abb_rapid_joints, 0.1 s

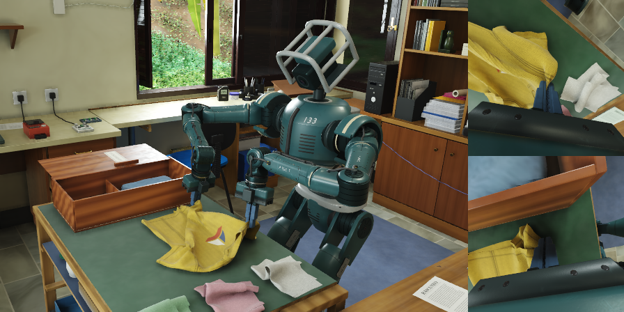R joints 88 39 -103 109 78 -93 -18, 418 -198 49, 1 -28 -96, -100 1 -1, 2. L joints 82 39 -85 117 75 -95 96, 419 135 106, 16 6 -99, -34 94 1, 3. Torso joints 347. Base. Camera 1235 1148 764, -56 -76 -32, -81 58 3
T_ROB_R: MoveAbsJ [87.8,39.0,-102.8,109.2,77.8,-92.6,-17.6], vmax, fine, tool0;
T_ROB_R: g_MoveTo 2.0;
T_ROB_L: MoveAbsJ [81.8,39.2,-84.6,116.9,74.7,-94.6,96.2], vmax, fine, tool0;
T_ROB_L: g_MoveTo 3.1;
Set_torso [346.5];
Set_base [0.0,0.0,0.0];

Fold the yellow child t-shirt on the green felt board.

T_ROB_R: MoveAbsJ [87.6,38.9,-102.9,109.1,77.6,-92.4,-17.6], vmax, fine, tool0;
T_ROB_R: g_MoveTo 30.0;
T_ROB_L: MoveAbsJ [81.8,39.2,-84.6,116.9,74.7,-94.6,96.1], vmax, fine, tool0;
T_ROB_L: g_MoveTo 1.7;
